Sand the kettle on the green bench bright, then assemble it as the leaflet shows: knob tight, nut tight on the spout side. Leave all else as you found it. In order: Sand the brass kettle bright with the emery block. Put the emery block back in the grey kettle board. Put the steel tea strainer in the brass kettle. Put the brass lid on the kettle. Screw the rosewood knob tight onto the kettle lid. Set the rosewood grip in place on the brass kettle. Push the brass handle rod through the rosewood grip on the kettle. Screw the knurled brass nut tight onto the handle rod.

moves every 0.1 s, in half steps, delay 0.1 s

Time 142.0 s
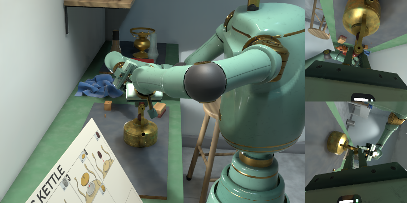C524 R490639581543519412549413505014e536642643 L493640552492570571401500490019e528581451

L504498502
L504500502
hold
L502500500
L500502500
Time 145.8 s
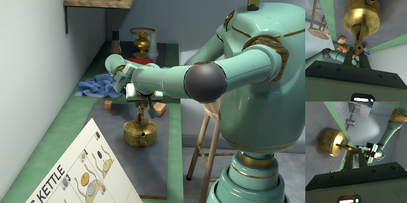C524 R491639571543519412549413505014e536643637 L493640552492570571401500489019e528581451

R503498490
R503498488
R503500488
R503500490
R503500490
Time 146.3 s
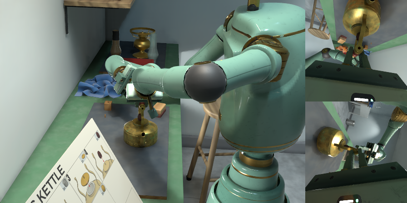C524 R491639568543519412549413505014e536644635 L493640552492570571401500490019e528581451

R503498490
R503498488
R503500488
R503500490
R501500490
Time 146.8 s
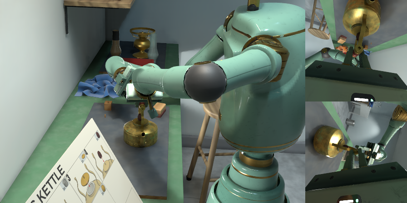C524 R492639565543519412549413505014e536644632 L493640552492570571401500490019e528581451

R501498490
R503498490
R503498490
R503500492
R502498500
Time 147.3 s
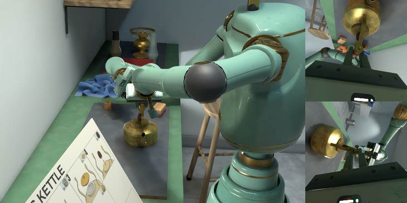C524 R492639562543519412549413505014e536644631 L493640552492570571401500489019e528581451

hold
hold
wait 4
L502500500500500500514
hold
hold
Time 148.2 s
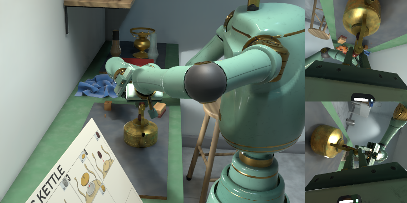C524 R492639563543519412549413505014e536644631 L493640552492570571401500490033e528581451

hold
L500498500
hold
hold
hold
L503488490
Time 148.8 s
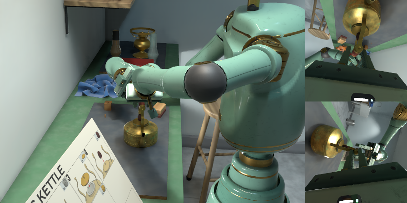C524 R492639563543519412549413505014e536644631 L493640552492570571401500489033e528581451

L503474477500500500504
L504458467
L500448466496500500506
L483448472488500499500
L459460477477500497500
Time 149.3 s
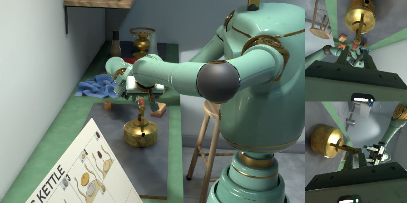C524 R492639562543519412549413505014e536644631 L493631545492571570401499489042e534579447

L434500473465500496500
L418542467457500495500
L411562464457500495500
L411566464459500497500e436486576
L413566464461500496500e439492582
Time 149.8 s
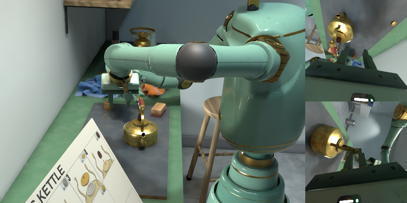C524 R492639562543519412549413505014e536644631 L473637537496590543401501490042e523572458

L411566464460500499500
L411566462458500499500
L415564464457500497500
L430554470466500498500
L445546478474500501500
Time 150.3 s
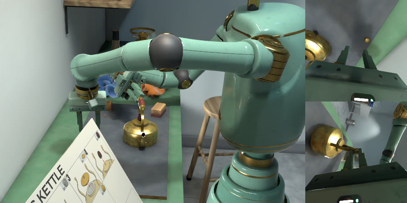C524 R492639563543519412549413505014e536644631 L449655526501600507401502490042e506576487

L466540486
L481534494494500503500
L494520497
hold
L500500500
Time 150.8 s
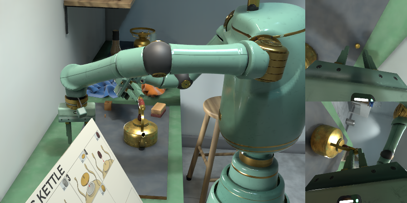C524 R492639563543519412549413505014e536644631 L444662524500600500401500490042e504581494

hold
hold
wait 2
L500510500500500500492
L496522498500500500487
L496530498
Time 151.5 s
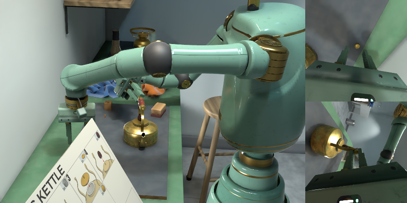C524 R492639563543519412549413505014e536644631 L443664524500600500401500490029e503584495

L496530498
L498526498
L500520500
L502510502
L502504502
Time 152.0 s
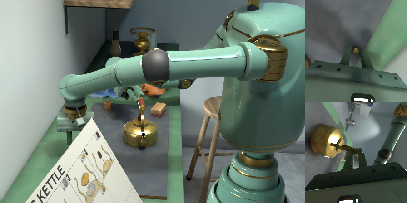C524 R492639563543519412549413505014e536644631 L442671524500600500401500490029e503588496

hold
hold
L500498500500500500471
hold
L502498500
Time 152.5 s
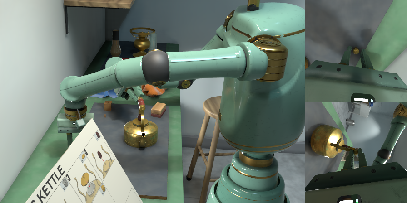C524 R492639563543519412549413505014e536644631 L442671524500600500401500490017e503589497

hold
hold
hold
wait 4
L502482500
L504466500502496500500
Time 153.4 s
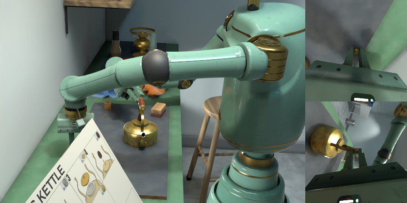C524 R492639563543519412549413505014e536644631 L442670524500600500401500490017e503587496

L523462503518476496500
L543466507535454490500
L557470507549438486500
L564468511555428486500
L568468510556424479500
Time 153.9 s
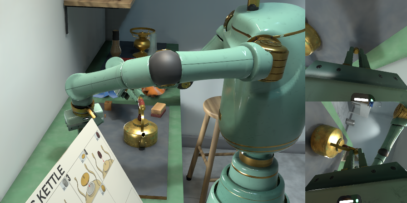C524 R492639562543519412549413505014e536644631 L454661526500595532415517450017e511584473

L566466510557428473500e572520393
L568464510560434463500e572528409
L567464508561440455500e572536423
L565464506563444450500e575540433
L565462506562446448500
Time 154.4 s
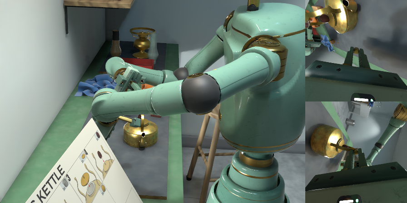C524 R492639563543519412549413505014e536644631 L471652529496565576469571437017e530591450

L569462504562454440500
L569462502563466434500
L565462503565476432500
L561462503563480432500
L551468504554482441500
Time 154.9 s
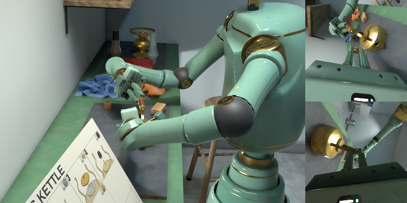C524 R492639562543519412549413505014e536644631 L487643530494523597529594480017e544598442

L537476506541486455500
L522486514523492475500
L513492523509498491500
L506498517
hold
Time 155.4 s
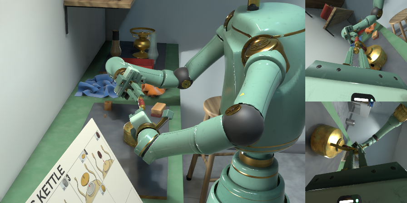C524 R492639563543519412549413505014e536644631 L494638533489500599555584506017e549602440

hold
hold
L502498500
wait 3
L500498502
L503498506
L503498510
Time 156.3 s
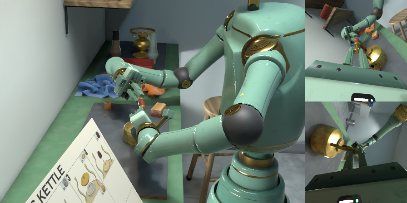C524 R492639562543519412549413505014e536644631 L494638534489500599555584506017e549602440

L503498510
L503496510
L503496510
L503496510
L503498510
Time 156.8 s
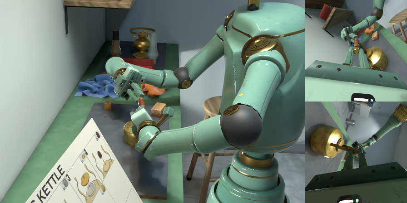C524 R492639562543519412549413505014e536644631 L495637536489500599555584506017e548602440

L501498510
L499498510
L502498500
L502498498
hold
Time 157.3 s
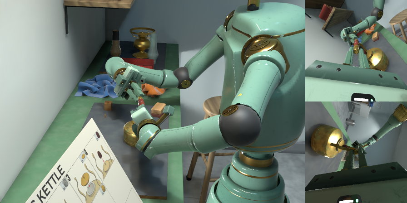C524 R492639563543519412549413505014e536644631 L495637537489500599555584506017e548602440

hold
hold
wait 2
L500500502497500529500
L500500502492500573500
L502500502490500600500
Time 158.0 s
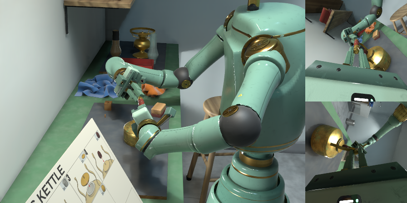C524 R492639563543519412549413505014e536644631 L495637537489500599531595504017e548603440

L502498502488500606500
L500498502486500608500
L500498504486500608500
L500498502489500610500
L500498502489502610500
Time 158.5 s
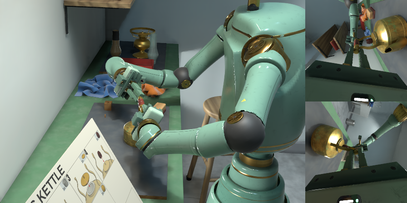C524 R492639563543519412549413505014e536644631 L495637538489500599436576493017e551607440

L500500502488500608500
L500500504488500608500
L500498504488500608500
L500498502488500608500
L500498502488500608500
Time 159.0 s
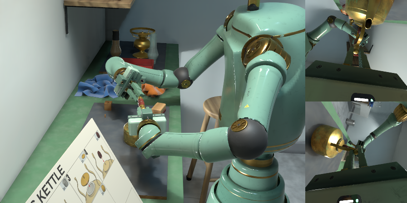C524 R492639563543519412549413505014e536644631 L495637538490500599402484490017e553612441

L500500502488500608500
L500498502489500610500
L500498504489498610500
L500498504488498608500
L502498504488500608500
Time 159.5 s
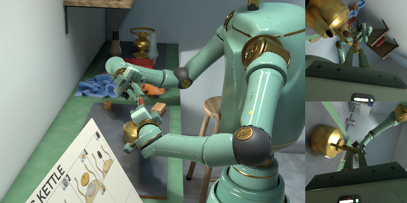C524 R492639563543519412549413505014e536644631 L495637538489500599464407496017e557617442

L500498502489500610500
L500498502488500608500
L500500504488500608500
L500498504489500610500
L500498502489500610500
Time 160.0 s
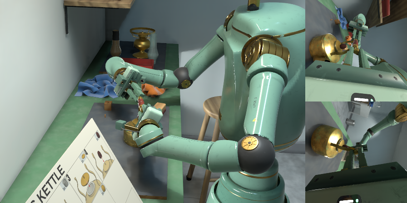C524 R492639563543519412549413505014e536644631 L495637538489500599561421507017e560624444

L502498502488500608500
L502500502488500608500
L500500504488500608500
L500498504488500608500
L500498502488500608500
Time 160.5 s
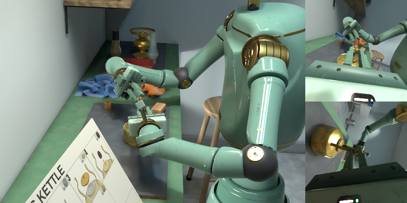C524 R492639563543519412549413505014e536644631 L495637538489500599599513511017e564631448

L500498502488500608500
L500498502488500608500
L500498504491500580500
L502500504496500537500
hold
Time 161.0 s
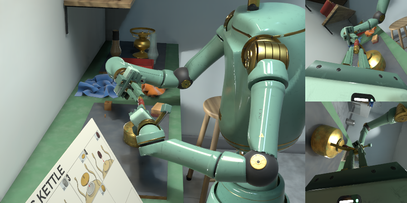C524 R492639563543519412549413505014e536644631 L495638538489500599561579507017e567637452

hold
L502498500500500500500
L502498498
L502498496501500490500
L502498496506502449500
L502498498509502408500
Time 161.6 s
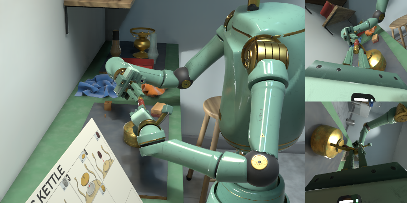C524 R492639562543519412549413505014e536644631 L495637537489500599567574508017e567636451

L500498498511500390500
L500500498513498386500
L502500498515498384500
L502500498513500384500
L502498498513500386500
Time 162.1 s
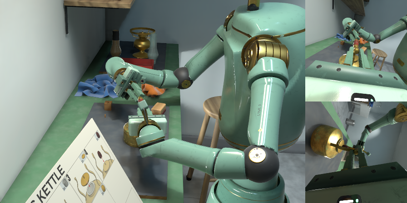C524 R492639562543519412549413505014e536644631 L495638536489500599597478511017e564628446

L502498498513500386500
L502500498513500386500
L500500498513500386500
L500498498513500384500
L502498498513500386500
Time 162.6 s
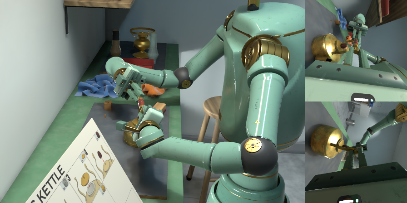C524 R492639562543519412549413505014e536644631 L495638536489500599525403503017e560621443

L502498498513500386500
L502500498513500386500
L502500498513500386500
L502500498513500386500
L502498498513500384500
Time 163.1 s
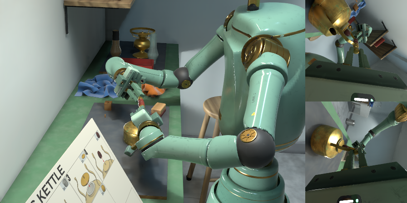C524 R492639562543519412549413505014e536644631 L495638535489500599426433492017e557615441

L502498498513500386500
L502498500513500386500
L502500498513500386500
L502500498513502384500
L500500498513500384500
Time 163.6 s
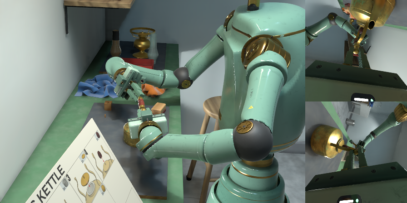C524 R492639562543519412549413505014e536644631 L495637535489500599404525489017e555611440

L500498498513500386500
L502498500513500386500
L502498500513500384500
L502498498513500386500
L502500498513500386500
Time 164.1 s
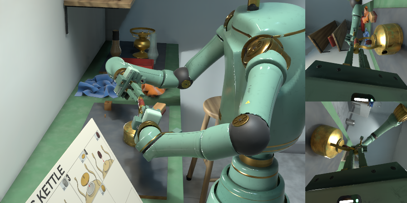C524 R492639562543519412549413505014e536644631 L495637534489500599479598497017e553607439

L502500498512498394500
L502498500508498433500
L500498500503500475500
hold
hold
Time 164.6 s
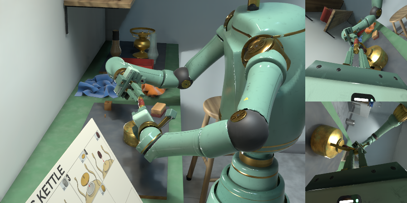C524 R492639562543519412549413505014e536644631 L495637534489500599550586505017e552605439

L502498502
hold
hold
hold
L500500502
L501500506e492496503
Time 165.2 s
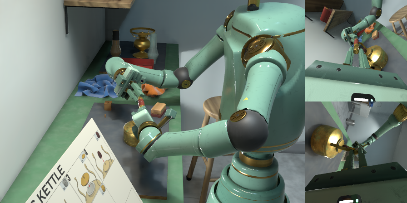C524 R492639562543519412549413505014e536644631 L495637534489500599550587505017e552605439

L499500510
L499500510
L499500510
L499500510
L499500512
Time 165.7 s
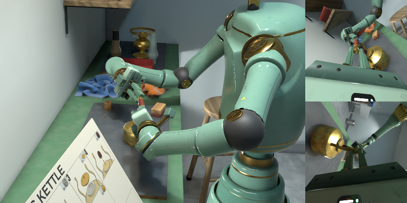C524 R492639562543519412549413505014e536643631 L495638537489500599550587505017e550605440

L499500512
L499498512
L499498510
L502498500
hold
